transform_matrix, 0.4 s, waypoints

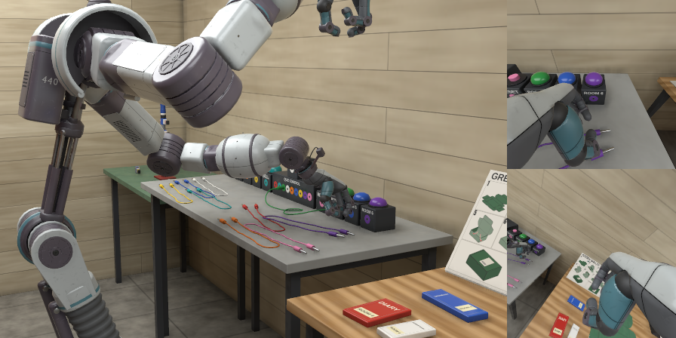R 453 -527 591, 0 0 -100, 100 0 0, 10, tips 24 37 133, 26 80 135, 9 54 93. L 778 -67 53, 2 -48 -88, -94 -30 14, 10, tips 24 -36 134, 26 -80 135, 9 -55 93. Base. Camera -356 -1677 553, 45 88 -17, 89 -46 -1
right matrix: 0.000 1.000 0.000 0.453 1.000 0.000 0.002 -0.527 0.002 0.000 -1.000 0.591; gripper: 0.010; thumb: 0.024 0.037 0.133; index: 0.026 0.080 0.135; middle: 0.009 0.054 0.093
left matrix: 0.328 -0.945 0.018 0.778 -0.824 -0.295 -0.483 -0.067 0.461 0.144 -0.875 0.053; gripper: 0.010; thumb: 0.024 -0.036 0.134; index: 0.026 -0.080 0.135; middle: 0.009 -0.055 0.093
base: 0.000 0.000 0.000

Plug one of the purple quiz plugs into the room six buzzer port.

right matrix: 0.000 1.000 0.001 0.453 1.000 0.000 0.002 -0.526 0.002 0.001 -1.000 0.591; gripper: 0.009
left matrix: 0.334 -0.943 0.012 0.778 -0.822 -0.297 -0.485 -0.070 0.461 0.152 -0.874 -0.001; gripper: 0.011; thumb: 0.024 -0.036 0.133
